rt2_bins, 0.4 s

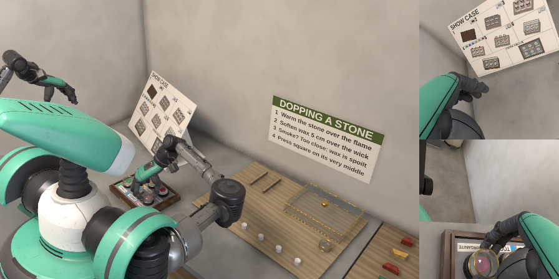R 388 127 58, -1 0 -100, -75 66 1, 32, tips 16 22 124, 24 69 126, 6 70 125, -10 43 56, -22 42 51. L 331 463 325, 0 0 -100, -100 0 0, 96, tips 15 12 123, 21 -106 124, 4 -106 125, -13 -107 122, -28 -104 102. Base. Camera -309 -637 932, 69 49 -53, 59 -81 1

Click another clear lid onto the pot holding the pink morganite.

0 128 128 123 128 128 128 209 128 128 128 128 128 128 128 128 128 128 128 128 128 128 128 128 128 128 128 128 128 0 128 128 128 128 128 128 128 128 128 128 128 128 128 128 128 128 128 128
